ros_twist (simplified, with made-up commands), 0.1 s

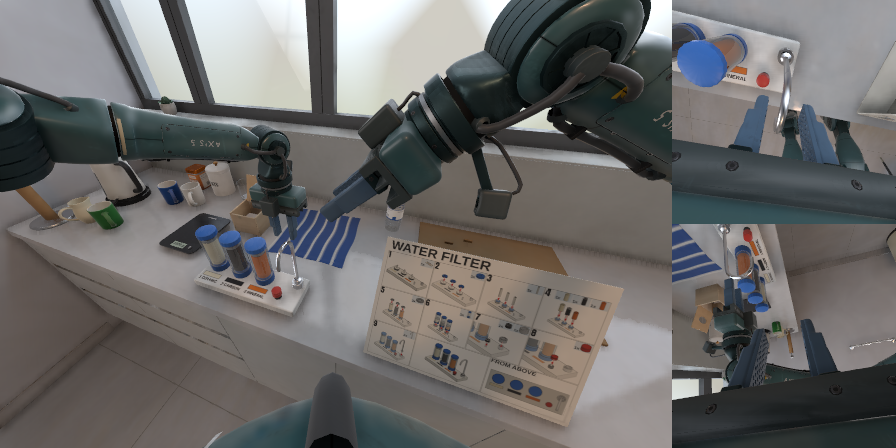R 351 -8 455, 23 65 -72, -94 34 0, 35. L 529 115 254, 0 -1 -100, -35 -94 0, 32. Base. Camera 116 -1 603, 79 -1 -62, -1 -100 0

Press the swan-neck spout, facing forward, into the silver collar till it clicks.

right_twist: {linear: {x: 0.000, y: 0.000, z: 0.000}, angular: {x: 0.00, y: 0.00, z: 0.00}}
right_gripper: {position: 0.035}
left_twist: {linear: {x: -0.117, y: 0.043, z: 0.132}, angular: {x: 0.00, y: 0.00, z: 0.00}}
left_gripper: {position: 0.032}
cmd_vel: {linear: {x: 0.000, y: 0.000}, angular: {z: 0.00}}
